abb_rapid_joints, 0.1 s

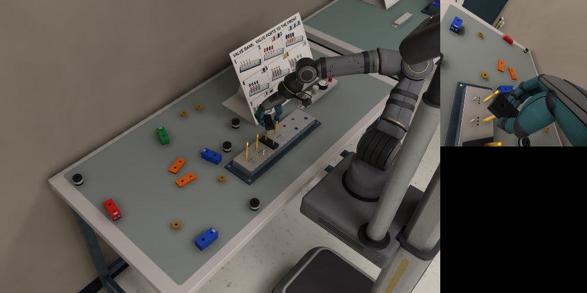R joints -93 -53 -74 127 -42 43 -15, 407 75 185, 0 0 -100, 62 78 0, 24, tips 14 21 104, 20 58 105, 6 58 104. Torso joints 585. Base. Camera -228 969 1173, 49 -50 -71, -72 -69 0
MoveAbsJ [-93.0,-53.1,-74.3,127.0,-42.4,43.1,-14.8], vmax, fine, tool0;
g_MoveTo 24.1;
Set_thumb [13.6,21.4,104.0];
Set_index [20.0,58.0,104.8];
Set_middle [6.0,58.3,104.4];
Set_torso [584.9];
Set_base [0.0,0.0,0.0];

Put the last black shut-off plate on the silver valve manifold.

MoveAbsJ [-106.5,-66.0,-81.9,117.1,-42.7,55.5,-38.8], vmax, fine, tool0;
g_MoveTo 9.6;
Set_thumb [16.5,47.3,94.1];
Set_index [18.1,45.1,101.0];
Set_middle [5.1,45.8,99.6];
Set_base [-0.2,0.0,0.0];
